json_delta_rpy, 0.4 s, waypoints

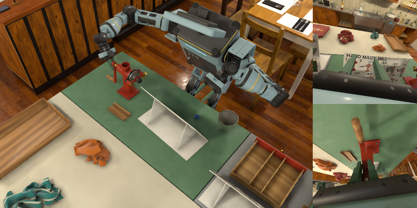R 530 -385 155, 12 62 -78, -99 -1 -16, 18. L 507 286 366, 90 -17 -40, -19 -98 1, 50. Base. Camera 1405 808 1501, -47 -44 -76, -68 73 0

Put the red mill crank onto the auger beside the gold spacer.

{"right": {"position": {"x": -0.1, "y": 10.0, "z": 1.2}, "rotation": {"roll": 0.0, "pitch": -0.1, "yaw": 0.0}, "grip": 0.00}, "left": {"position": {"x": -0.2, "y": 0.1, "z": 0.1}}, "base": {"forward": 0.1, "left": 0.0, "turn_left": 0.0}}
